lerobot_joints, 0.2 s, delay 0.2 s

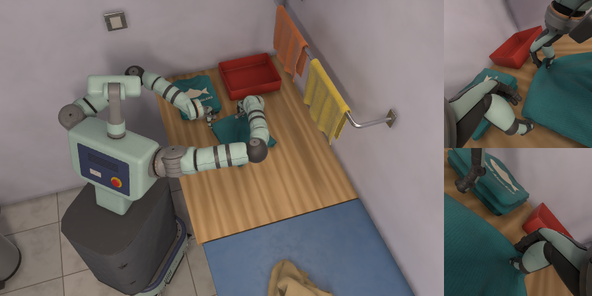R joints 87 88 -77 97 123 -49 -8, 594 -314 826, 0 0 -100, 73 68 0, 3, tips 12 34 103, 19 48 105, 4 51 105. L joints 125 6 -85 81 99 -100 158, 471 -219 863, -1 -27 -96, -96 -27 8, 41, tips 13 -12 104, 18 -66 105, 4 -67 105. Torso joints 118. Base. Camera -532 -741 2265, 52 25 -82, 42 -91 0
{"right_j1.pos": 87.2, "right_j2.pos": 87.9, "right_j3.pos": -76.8, "right_j4.pos": 97.0, "right_j5.pos": 122.9, "right_j6.pos": -48.6, "right_j7.pos": -8.1, "right_grip.pos": 3, "right_thumb_x.pos": 12.3, "right_thumb_y.pos": 34.1, "right_thumb_z.pos": 103.1, "right_index_x.pos": 19.2, "right_index_y.pos": 48.1, "right_index_z.pos": 105.0, "right_middle_x.pos": 3.8, "right_middle_y.pos": 50.8, "right_middle_z.pos": 104.9, "left_j1.pos": 124.6, "left_j2.pos": 5.5, "left_j3.pos": -84.7, "left_j4.pos": 81.0, "left_j5.pos": 99.5, "left_j6.pos": -99.5, "left_j7.pos": 157.6, "left_grip.pos": 51, "left_thumb_x.pos": 12.6, "left_thumb_y.pos": -12.5, "left_thumb_z.pos": 104.2, "left_index_x.pos": 17.9, "left_index_y.pos": -66.1, "left_index_z.pos": 105.1, "left_middle_x.pos": 3.8, "left_middle_y.pos": -66.8, "left_middle_z.pos": 105.0, "t1.pos": 118.2, "forward.pos": 0.0, "left.pos": 0.0, "turn_left.pos": 0.0}

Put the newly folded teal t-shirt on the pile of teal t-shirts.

{"right_j1.pos": 87.6, "right_j2.pos": 87.7, "right_j3.pos": -77.2, "right_j4.pos": 97.0, "right_j5.pos": 121.5, "right_j6.pos": -48.2, "right_j7.pos": -6.6, "right_grip.pos": 0, "right_thumb_x.pos": 15.5, "right_thumb_y.pos": 51.8, "right_thumb_z.pos": 95.1, "right_index_x.pos": 17.3, "right_index_y.pos": 35.6, "right_index_z.pos": 99.8, "right_middle_x.pos": 3.9, "right_middle_y.pos": 44.5, "right_middle_z.pos": 102.2, "left_j1.pos": 122.7, "left_j2.pos": 4.3, "left_j3.pos": -83.7, "left_j4.pos": 79.6, "left_j5.pos": 98.0, "left_j6.pos": -100.9, "left_j7.pos": 159.4, "left_grip.pos": 51, "left_thumb_x.pos": 12.7, "left_thumb_y.pos": -12.6, "left_thumb_z.pos": 104.2, "left_index_x.pos": 17.9, "left_index_y.pos": -65.8, "left_index_z.pos": 105.1, "left_middle_x.pos": 3.8, "left_middle_y.pos": -66.0, "left_middle_z.pos": 105.0, "t1.pos": 118.6, "forward.pos": 0.1, "left.pos": 0.0, "turn_left.pos": 0.0}
